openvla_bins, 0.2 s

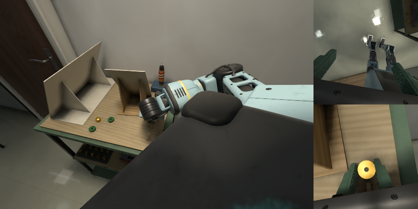R -13 61 676, 6 21 98, 99 10 -9, 32. L -311 198 41, 0 70 71, 70 -51 50, 110. Base. Head -46 46. Camera 556, 0 -70 -71

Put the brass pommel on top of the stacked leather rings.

132 116 122 128 128 128 64 128 128 128 128 128 128 255 128 128 128 128 128
